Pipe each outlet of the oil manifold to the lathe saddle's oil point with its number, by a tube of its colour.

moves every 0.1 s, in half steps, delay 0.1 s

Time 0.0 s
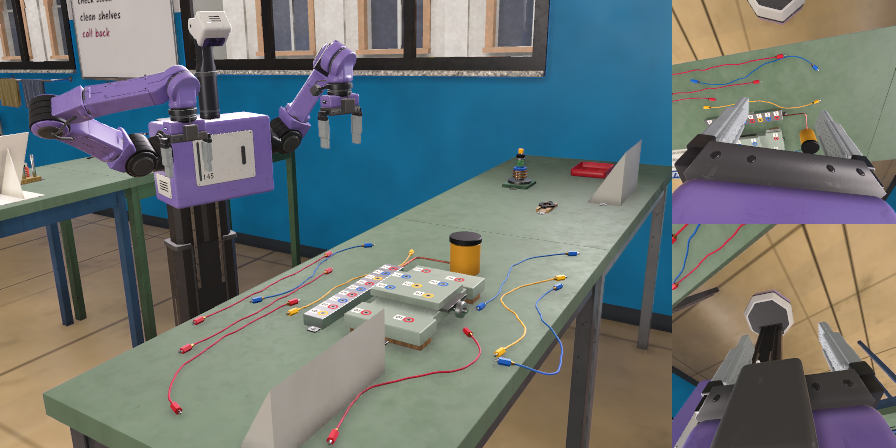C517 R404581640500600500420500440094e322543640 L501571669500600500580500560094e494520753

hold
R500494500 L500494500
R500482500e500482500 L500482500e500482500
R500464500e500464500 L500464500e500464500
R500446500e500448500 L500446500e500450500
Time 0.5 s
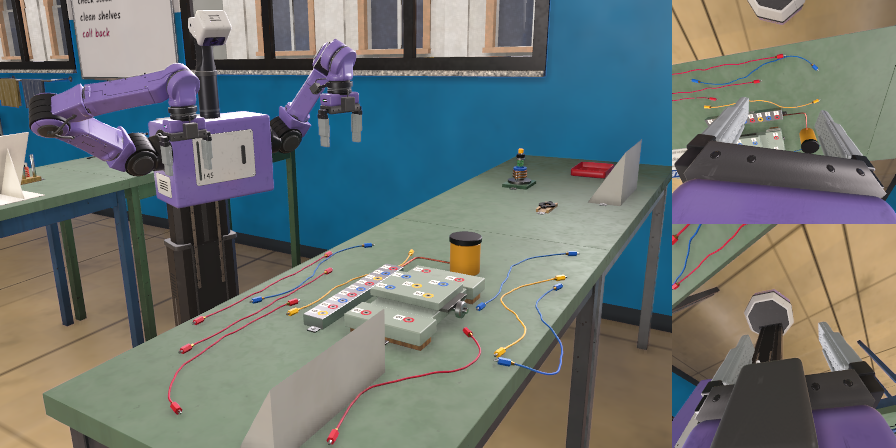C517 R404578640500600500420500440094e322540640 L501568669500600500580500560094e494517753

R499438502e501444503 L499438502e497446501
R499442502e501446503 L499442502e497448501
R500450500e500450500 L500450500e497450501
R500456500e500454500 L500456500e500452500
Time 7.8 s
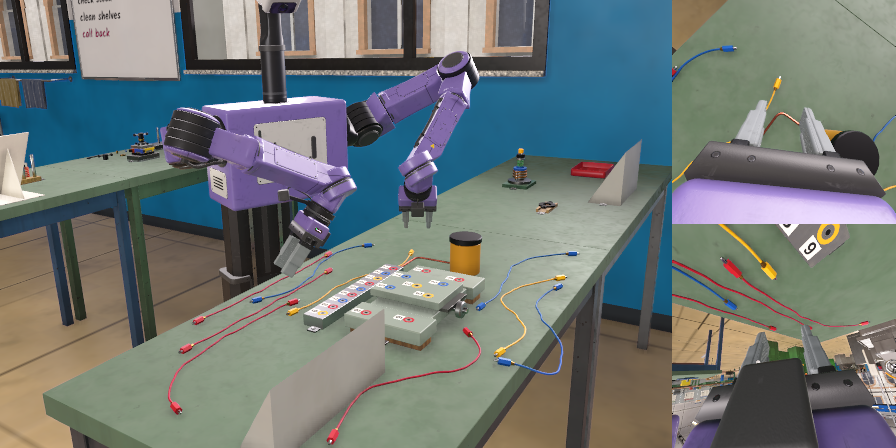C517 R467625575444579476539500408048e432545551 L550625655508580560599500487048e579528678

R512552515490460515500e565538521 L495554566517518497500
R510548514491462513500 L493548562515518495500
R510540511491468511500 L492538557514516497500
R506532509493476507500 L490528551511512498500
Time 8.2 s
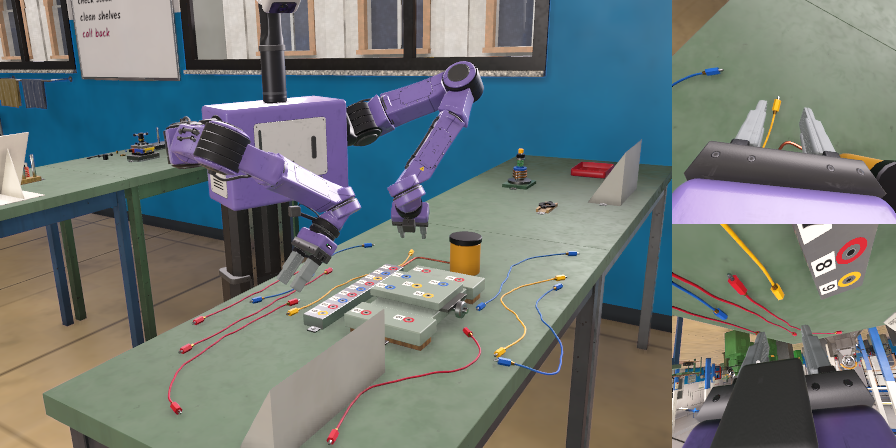C517 R469635578444572458561500421048e445552555 L549635668517572568597500476048e581534670

R504518505495486504500 L494514532506508499500
R501508503 L497506515e503512502
R500500500500498500500 Le503504507
R500500500
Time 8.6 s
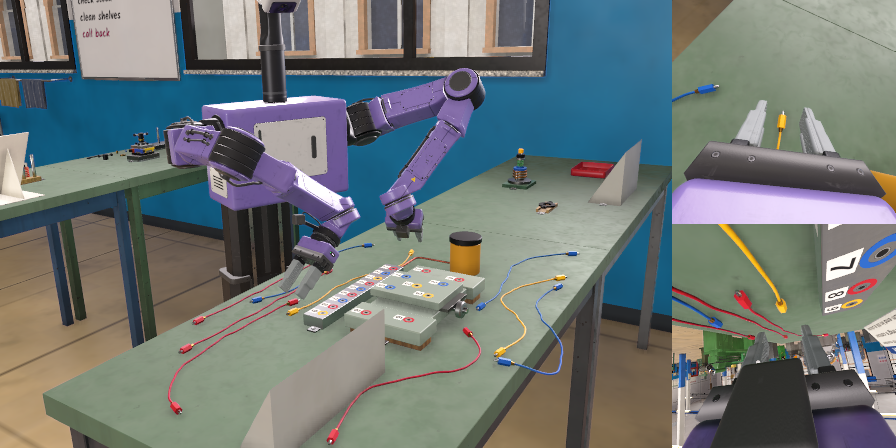C517 R470639579447568449569500428048e450555558 L547639675522568570595500470048e581537666

hold
R500502500500500500478 L498502499500500500478
R503516499500498500500 L501516496
R506532499501494498500 L502532494
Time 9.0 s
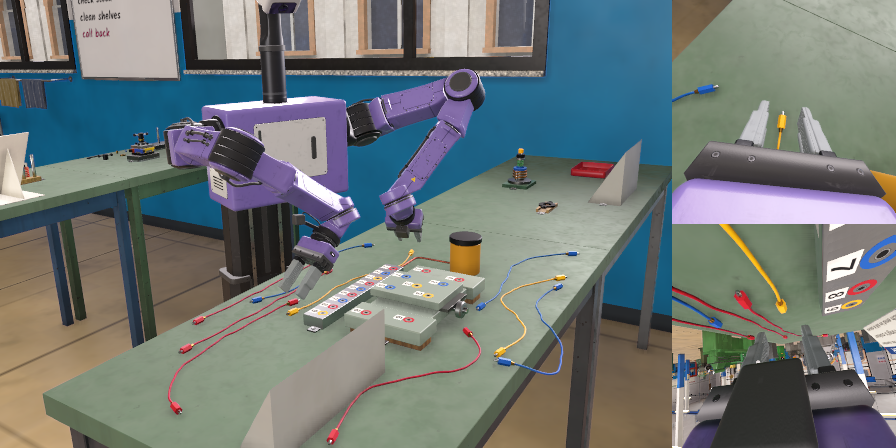C517 R470639579447568449570500428039e450555558 L547639675522568570595500470027e581538666

R506540499 L503540495501500498500
R503540499 L502540497
R502532501e502534501 L501532498e503528485
R500524500e500528500 L500522500e505520496
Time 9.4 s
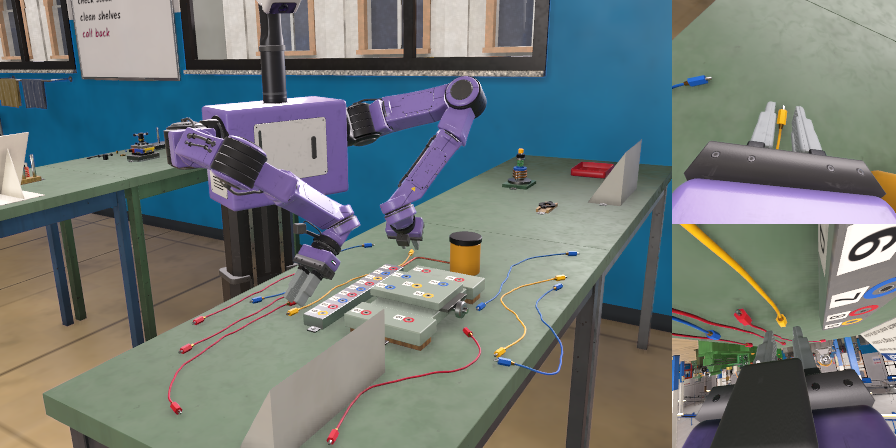C517 R471646579449569448571500430026e450562558 L548646674522567570595500470026e581544660

Re498516499 L500512500e505512503
hold
hold
R500500500
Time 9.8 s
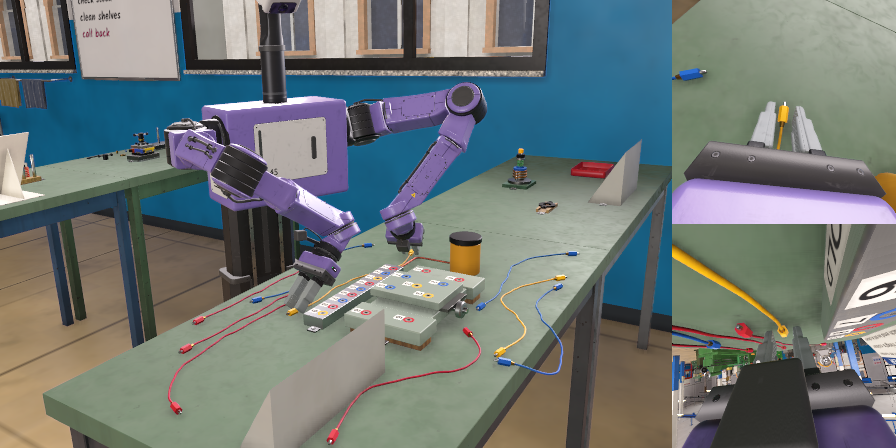C517 R471648579449569448571500430026e450564558 L548648674522568570595500470026e582546661

hold
L500500500
R500502500497500501500 L500502500499500502500
R500504500 L500504500
R500504500 L500506500
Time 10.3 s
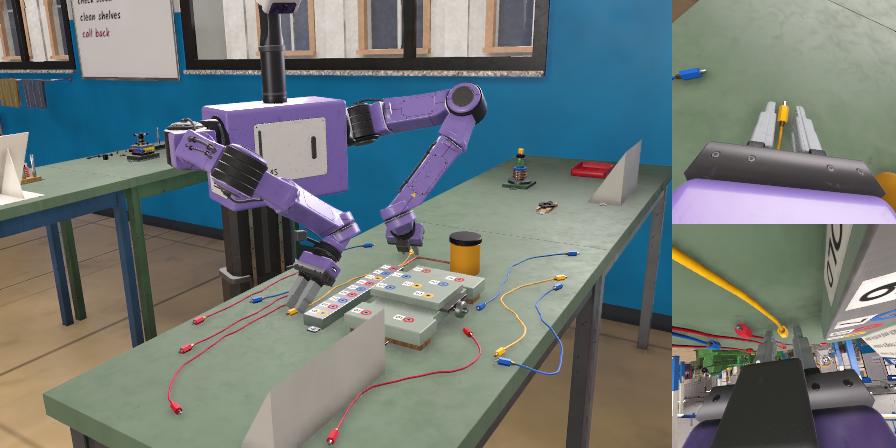C517 R471648579449568448571500430026e450564558 L548648674522568570595500470026e582546661

R499504502 L500506500
R500506500 L500504500
R500500500 L500500500
hold
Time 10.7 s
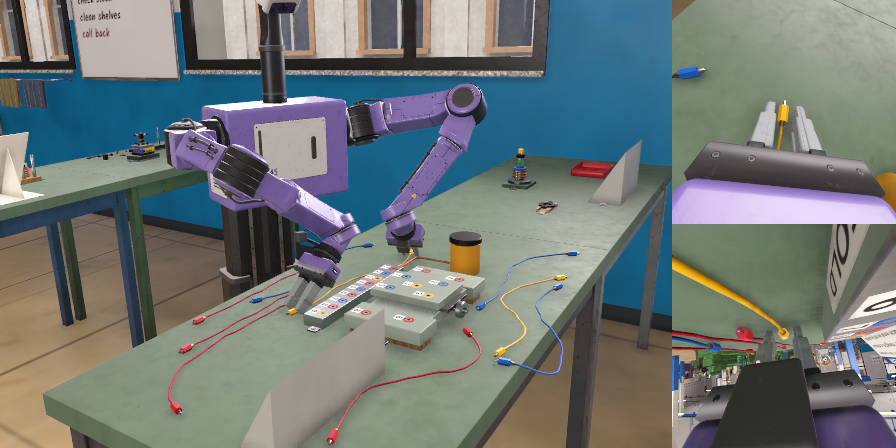C517 R471649579449568447571500430026e451564559 L548649674522568570595500470026e582546661

hold
hold
hold
hold
R500500500500500500474 L500500500500500500474
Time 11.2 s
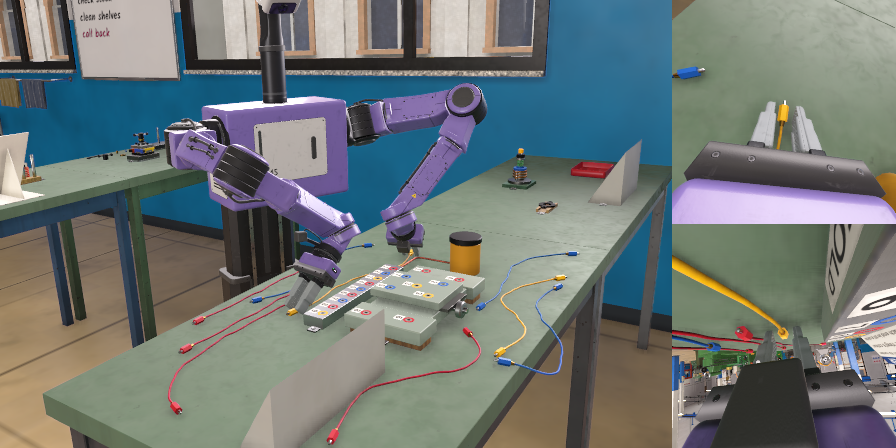C517 R471649579449568447571500430026e451564559 L548649674522568570595500470026e582546661

hold
hold
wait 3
R500492500504500498500 L500492500496502502500
R500482500509500494500 L500482500490502505500
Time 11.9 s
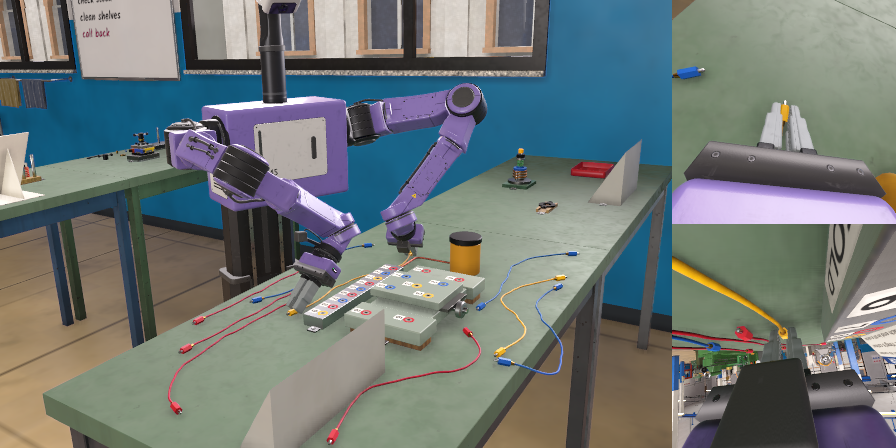C517 R471649579449568447571500430012e451564559 L548649674522568570595500470012e582546661

R498470499516498487500 L501470503482504510500
R499464502522498481500 L502466494475504512500
R509460508528496475500e418496461 L507468457466506516500e509472611
R524462518532496473500 L514472413462506518500e504486596
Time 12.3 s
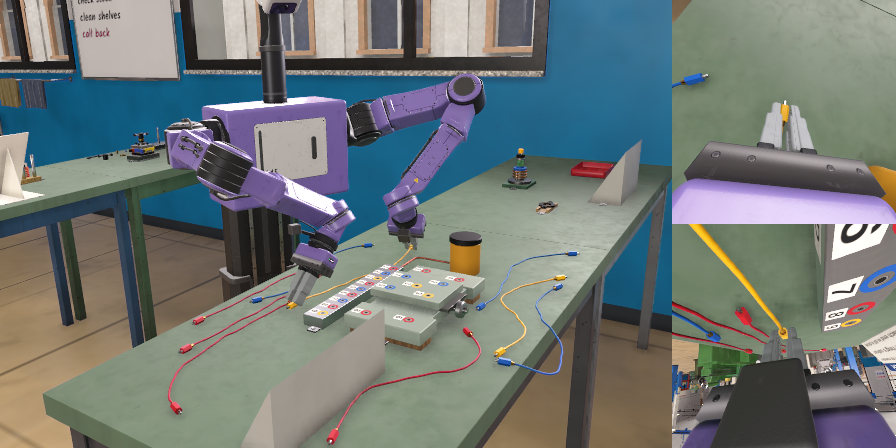C517 R471644579456578455572501431012e444561554 L548644673519578560594502467012e584541673

R540464526535496472500 L517472379461506520500e501496568
R551466531536496471500 L514470366461506520500e500502543
R560468537536496471500 L504466362459506519500e501502524
R564470542534496470500 L494462362458506520500e500502512
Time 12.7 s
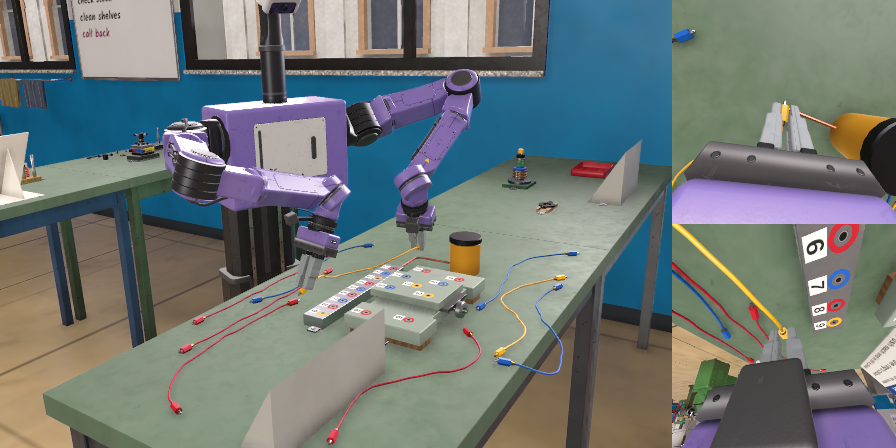C517 R479637584472592473574503433012e432563549 L551639652510592538593505463012e584539687

R568472547533496471500 L488456365458506520500e499500502
R571472549534496470500 L485454366458506520500e501502496
R573474550536496471500 L481454368458506520500e500502488
R574474551536496471500 L478454369458506520500e501502484
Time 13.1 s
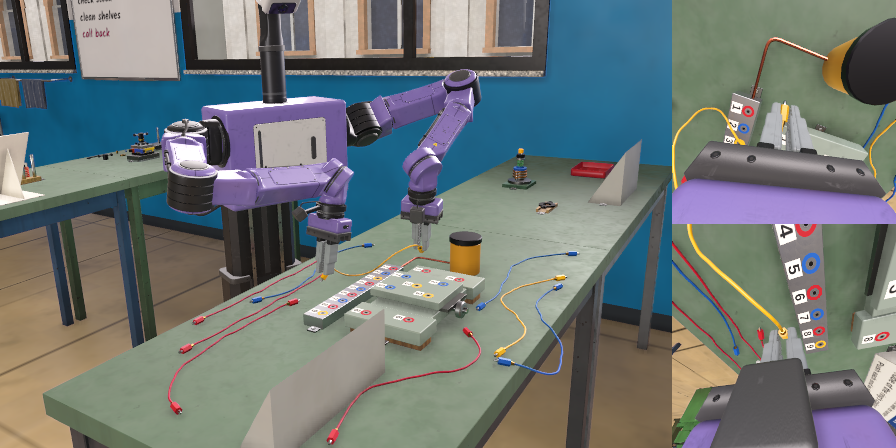C517 R491631593490599493577504436012e428569549 L549631627500599513590506458012e584539687

R574478551536496471500 L476454372460508521500e501504479
R574480551534496470500 L475456374460506521500
R570484550534496470500 L474460378457506522500
R568486549536496471500e499556516 L476464384457506522500
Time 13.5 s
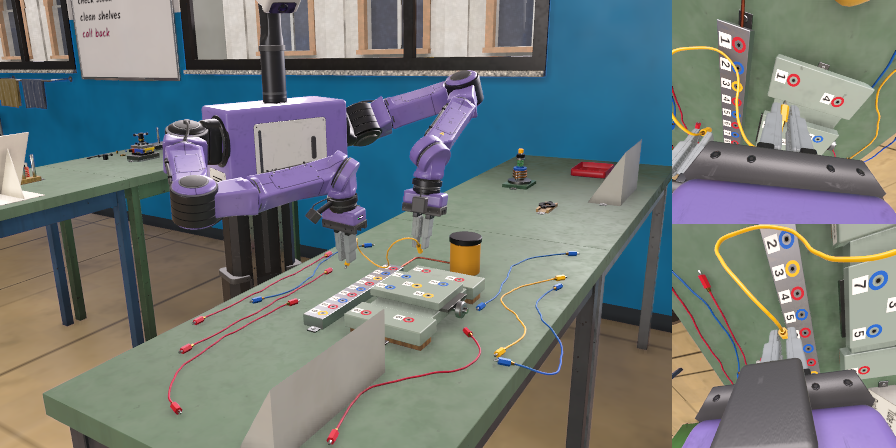C517 R504627602507599515579504439012e428577550 L546622604487599488588506453012e584539683

R565492547537496469500e494564520 L477470392458506520500
R561498542537496469500e491572525 L479478400458506520500
R551508536535496468500e480574527 L479492415458506520500
R541520529534496470500e472574532 L483506431458506520500
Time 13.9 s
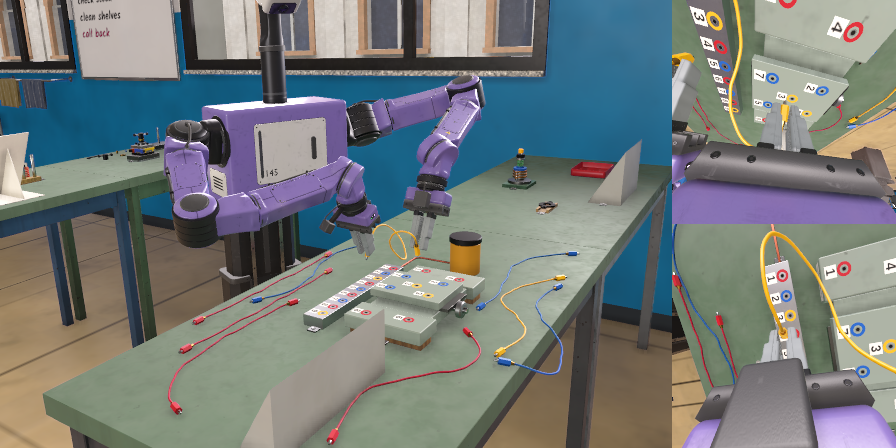C517 R516626610524590537581503442012e428587554 L542617585475590464585503448012e585542679

R526538519532496473500e459572533 L489530459462506521500
R512552510527498477500e454568534 L496548481467504517500
R501552506520498484500e460554529 L498552496478502512500
R499542502511500490500 L499542502486502507500
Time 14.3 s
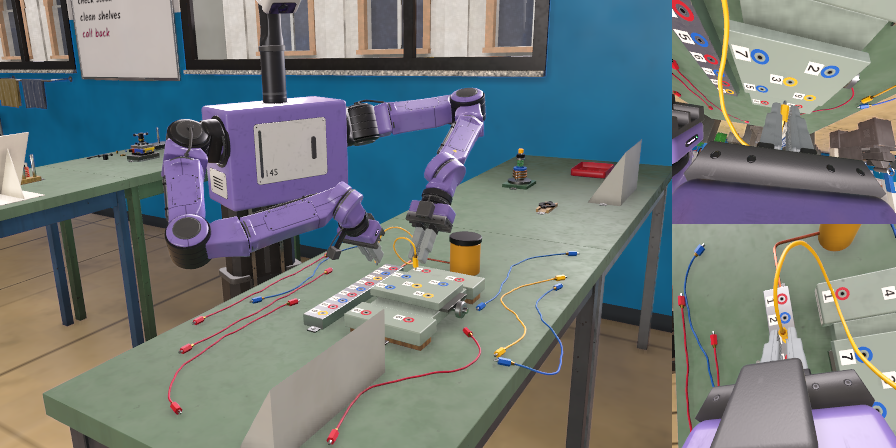C517 R520633613536576554583500444012e422600559 L541622577464576446583500444012e586550680

L498524503
L499512502
R500502500500500500500
hold
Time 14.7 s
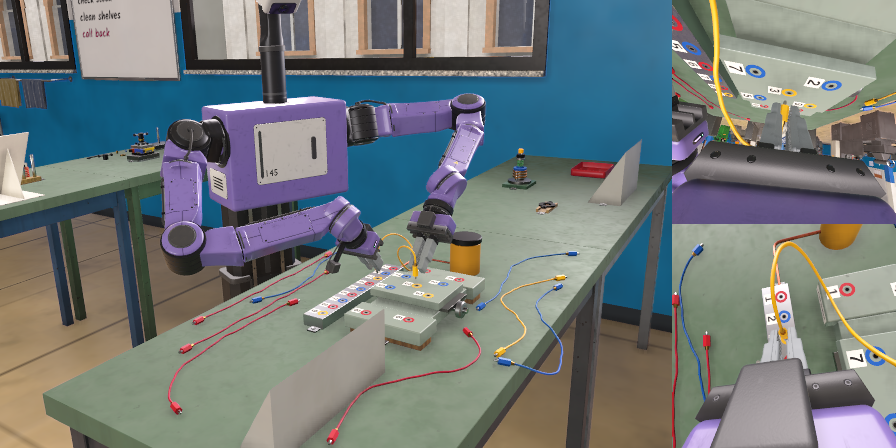C517 R520636613538573556583500444012e418604562 L540626577462573443583500444012e587554682

hold
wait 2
R501508498 L501508498500498500500
R502514497 L503516495
R502518497501498498500 L503520495
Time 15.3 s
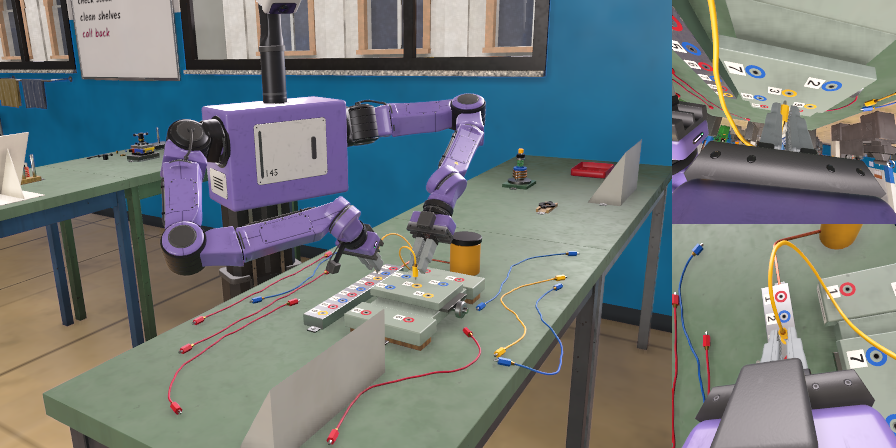C517 R520637613538573556583500444012e418605562 L541627577462573443583500444012e587555681

R501516498 L502516497
R500516500 L498514499
R499516502 L500514500
R498516499 L499516502
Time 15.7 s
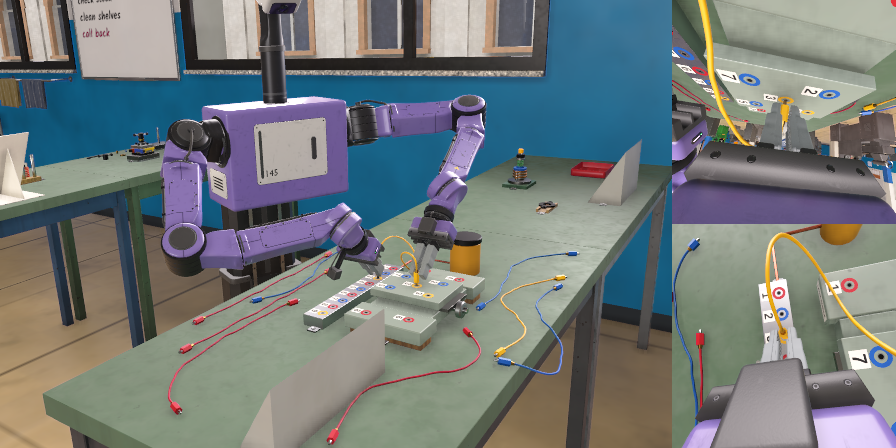C517 R521640613538573557583500445012e418606562 L541630576462573443583500445012e587555680

R498520499 L502520501502500501500
R498522499
Re502508508 L502520501
hold
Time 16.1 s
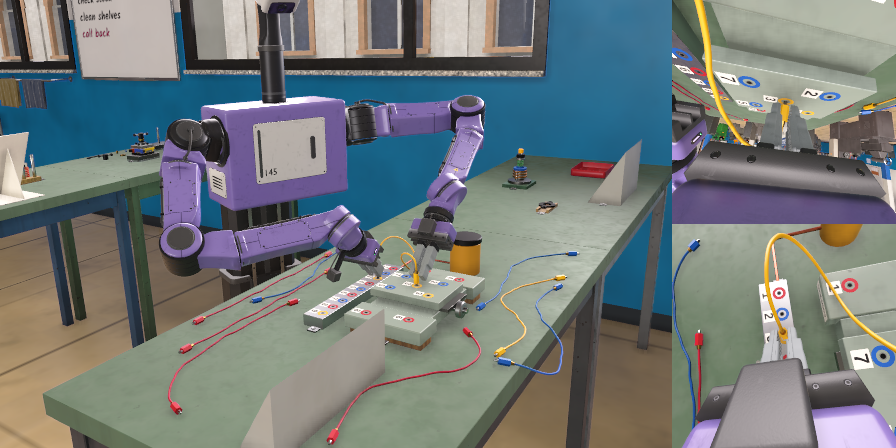C517 R520640613540571558583499445012e417606563 L541631576462572442583499445012e587556680

hold
hold
R501516498 L502516501
R501518498 L502518501
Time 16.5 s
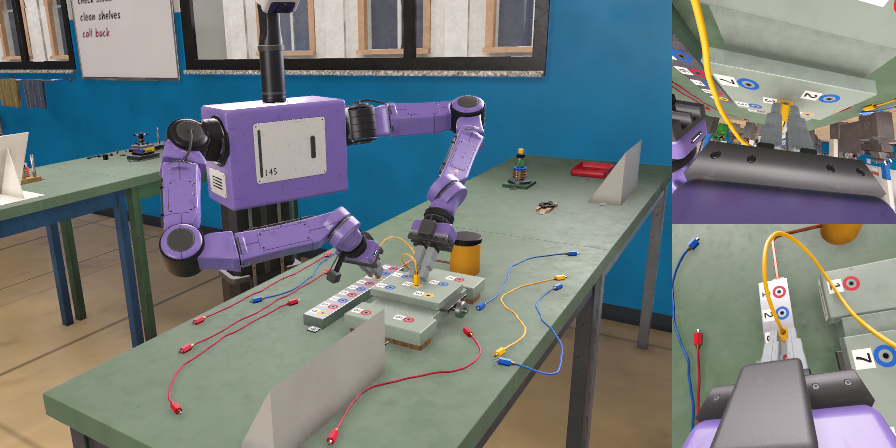C517 R520641613539571558583499445012e417607564 L541631576462572442583499445012e587556680

L502520501
R502520497 L502522501
hold
hold
